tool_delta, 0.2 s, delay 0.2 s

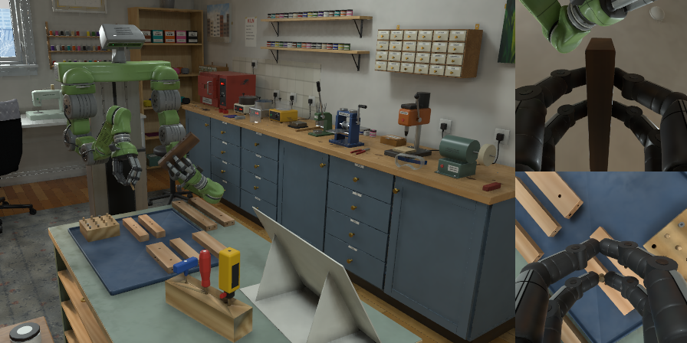R -472 529 1662, 20 90 -39, -95 27 13, 0, tips 19 -7 146, 18 5 146, -18 10 147, -18 -10 147. L -330 468 1776, -61 -68 -41, 33 25 -91, 12, tips 19 13 145, 18 -15 145, -18 -15 145, -18 13 145. Base. Camera 747, 0 28 96, 100 -2 0

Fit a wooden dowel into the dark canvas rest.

R481428433534479499500t499502500i500496498m500495498r500505498 L500500500500500500488t500459470i500555445m500556443r500446448 B500500500
